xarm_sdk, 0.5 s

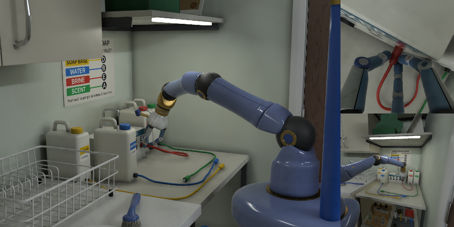R 724 -288 951, 43 1 -90, 2 -100 0, 13, tips 0 -22 150, 7 7 147, -9 8 147. Camera -163 1237 1389, 45 -88 -17, -89 -45 -1
arm.set_servo_cartesian([723.9, -287.5, 950.5, 179.8, -25.8, 1.4])
arm.set_gripper_position(77)
arm.move_thumb(0.0, -21.8, 149.6)
arm.move_index(7.3, 6.8, 146.6)
arm.move_middle(-8.6, 7.6, 147.2)

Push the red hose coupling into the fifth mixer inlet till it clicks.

arm.set_servo_cartesian([723.2, -287.8, 950.6, 179.8, -25.7, 1.4])
arm.set_gripper_position(81)
arm.move_thumb(0.0, -29.6, 147.6)
arm.move_index(8.7, 1.4, 146.3)
arm.move_middle(-6.4, -1.0, 144.8)
